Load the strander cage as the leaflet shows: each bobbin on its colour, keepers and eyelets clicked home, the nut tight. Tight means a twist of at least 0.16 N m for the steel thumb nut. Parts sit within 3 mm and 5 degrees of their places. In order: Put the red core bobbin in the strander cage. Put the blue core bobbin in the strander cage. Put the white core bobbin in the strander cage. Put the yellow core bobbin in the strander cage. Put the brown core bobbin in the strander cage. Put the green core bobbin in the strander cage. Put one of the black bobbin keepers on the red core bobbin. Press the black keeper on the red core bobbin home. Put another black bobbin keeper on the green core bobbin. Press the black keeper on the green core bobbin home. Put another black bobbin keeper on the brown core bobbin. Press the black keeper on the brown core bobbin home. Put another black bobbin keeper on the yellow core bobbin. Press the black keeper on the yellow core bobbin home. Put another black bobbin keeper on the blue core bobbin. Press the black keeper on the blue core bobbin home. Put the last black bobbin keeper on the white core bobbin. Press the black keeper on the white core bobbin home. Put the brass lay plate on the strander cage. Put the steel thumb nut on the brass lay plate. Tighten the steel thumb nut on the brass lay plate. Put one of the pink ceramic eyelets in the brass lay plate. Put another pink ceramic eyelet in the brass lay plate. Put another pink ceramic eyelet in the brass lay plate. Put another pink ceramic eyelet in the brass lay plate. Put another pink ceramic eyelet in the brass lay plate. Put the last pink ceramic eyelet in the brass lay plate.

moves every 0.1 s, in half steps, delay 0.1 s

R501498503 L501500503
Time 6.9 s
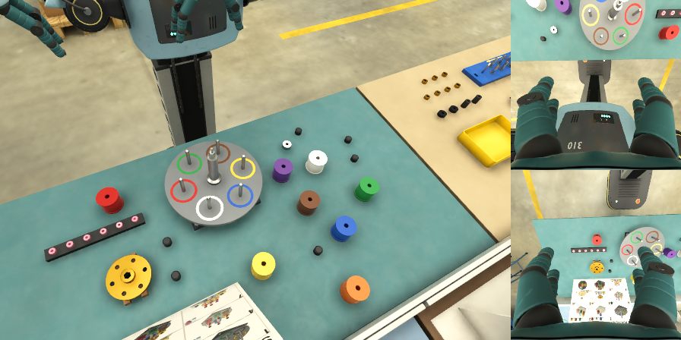C558 R404586357500600500591500541112t519434631i519566631m481566631r481434631e360557414 L481596398500600500409500458112t519566631i519434631m481434631r481566631e547564429

B502497500
B508488501
B516476502
R494504493 L494500493 B523465503
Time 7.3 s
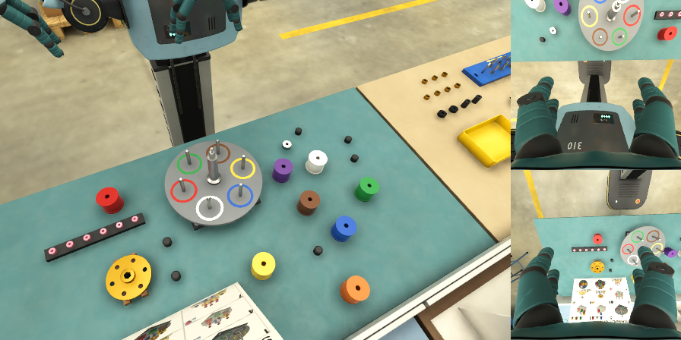C558 R404586355500600500591500542112t519434631i519566631m481566631r481434631e359557411 L480596396500600500409500458112t519566631i519434631m481434631r481566631e546564426

B528457503
B531452503
B532450504
B531452504
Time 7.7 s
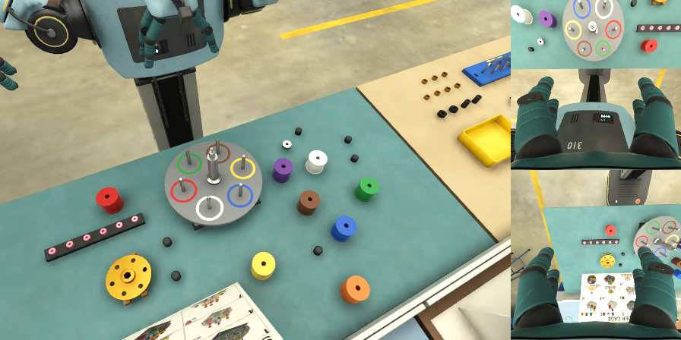C558 R391587333500600500591500543112t519434631i519566631m481566631r481434631e348557392 L467596375500600500410500457112t519566631i519434631m481434631r481566631e535564409

B528457503
B523465502
B517475502
B509487501
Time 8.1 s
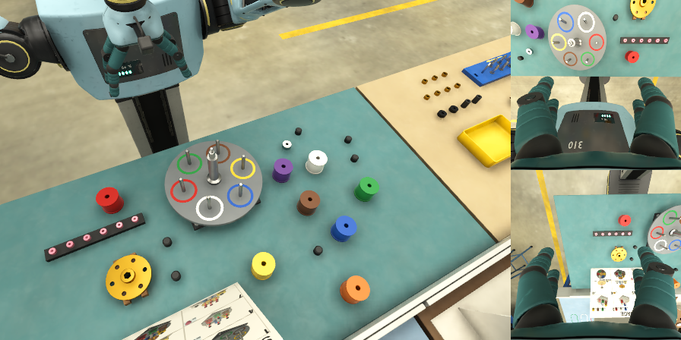C558 R381587314500600501590499543112t519434631i519566631m481566631r481434631e336557372 L456596357500600501410501456112t519566631i519434631m481434631r481566631e523564391

hold
hold
hold
hold
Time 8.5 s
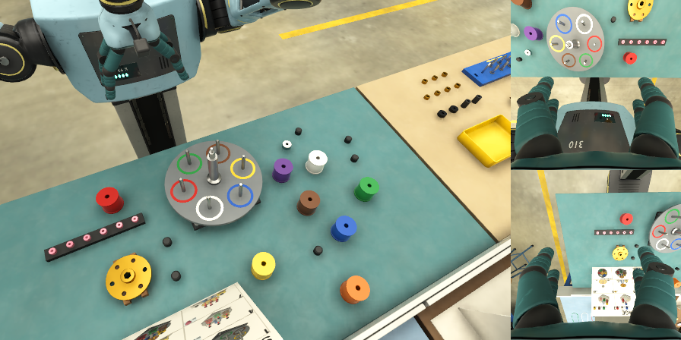C558 R381586314500600500590500543112t519434631i519566631m481566631r481434631e334557369 L456596357500600500410500456112t519566631i519434631m481434631r481566631e522564388

hold
hold
hold
hold
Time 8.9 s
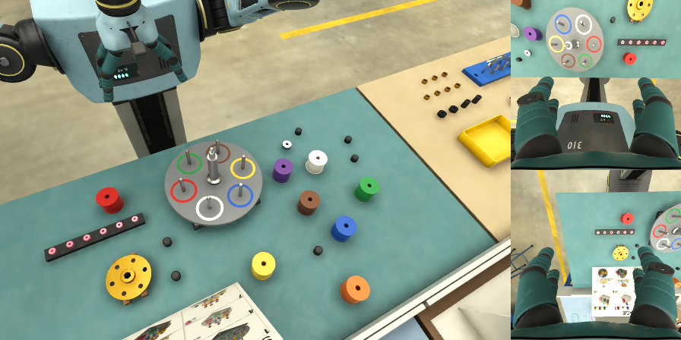C558 R380587312500600501590499543112t519434631i519566631m481566631r481434631e334557368 L455596355500600501410500456112t519566631i519434631m481434631r481566631e521564388

hold
R497502503501502498500
R483512500502504494500
R467524497503508488500
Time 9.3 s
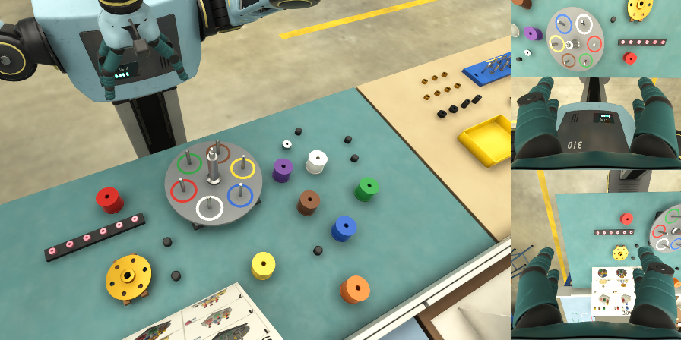C558 R380587313501600500590499543112t519434631i519566631m481566631r481434631e334557369 L456596356500600500410500456112t519566631i519434631m481434631r481566631e521564388

R455542499506512481500e448564496 L499500502
R453562499510514476500e436590488
R465584497513510473500e434616472
R489604496517504472500e443634454
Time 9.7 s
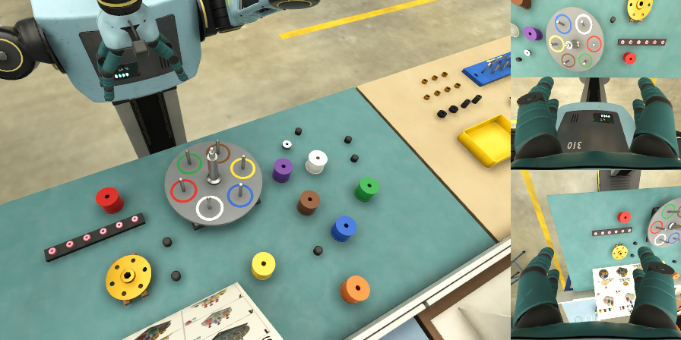C558 R373594312512599504592488537112t519434631i519566631m481566631r481434631e327566369 L455596356500600500410500456112t519566631i519434631m481434631r481566631e521564388

R526614493519494473500e462644429
R569614495517480479500e486644404
R609602502512468485500e512634382
R641584513504458495500e546616368
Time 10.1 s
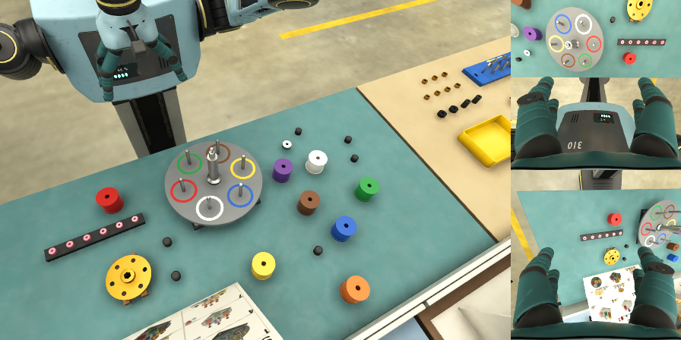C558 R377612311526595514588470538112t519434631i519566631m481566631r481434631e319588360 L455596356500600500410500456112t519566631i519434631m481434631r481566631e521564388

R658562526496450505500e572580361 Le500500500
R659542537486446514500e592544366 Le500500500
R648526544477448519500e603506382 Le500500500
R627514548471452523500e602482401
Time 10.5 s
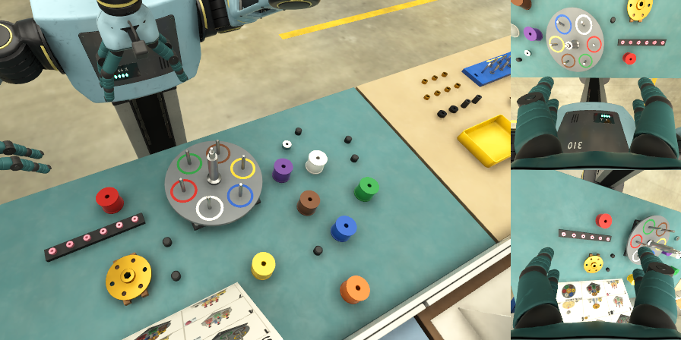C558 R401623314519596519575473561112t519434631i519566631m481566631r481434631e328604338 L456596356500600500410500456112t519566631i519434631m481434631r481566631e521564388

R600508546469460524500e593466423
R574504540470468521500e578462445
R551502529474476516500e557464465
R531502519484484509500
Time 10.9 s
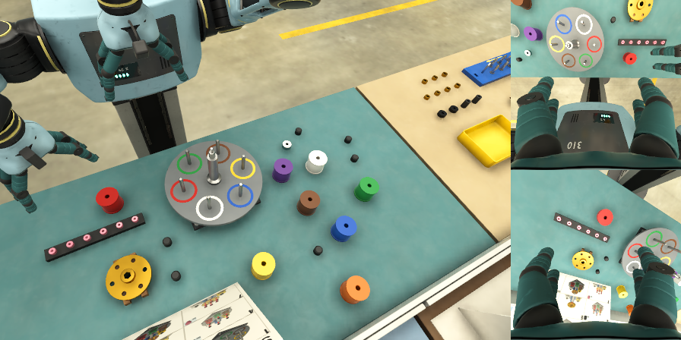C558 R417624321503600505562494578112t519434631i519566631m481566631r481434631e344600324 L456596356500600500410500456112t519566631i519434631m481434631r481566631e521563388

R515500510491492505500
hold
hold
hold
